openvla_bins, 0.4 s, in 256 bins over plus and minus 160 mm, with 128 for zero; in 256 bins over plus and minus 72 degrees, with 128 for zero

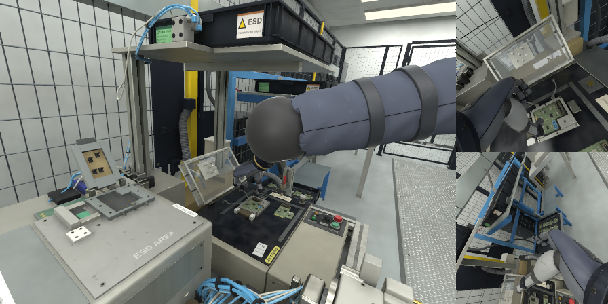R 538 -144 681, -89 -2 46, 45 13 88, 96, tips 15 -12 123, 21 106 124, 4 106 125, -13 107 122, -28 104 102. L 70 133 761, 4 90 43, 82 21 -53, 44, tips 18 -9 119, 16 -90 122, 5 -47 98, -10 -38 82, -20 -36 67. Camera 1179, 5 -95 -30

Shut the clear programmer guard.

128 128 128 128 128 128 255 128 128 128 128 128 128 128 128 128 128 128 128 128 128 128 128 128 128 128 128 128 255 126 137 127 130 123 127 128 100 133 127 86 140 122 79 144
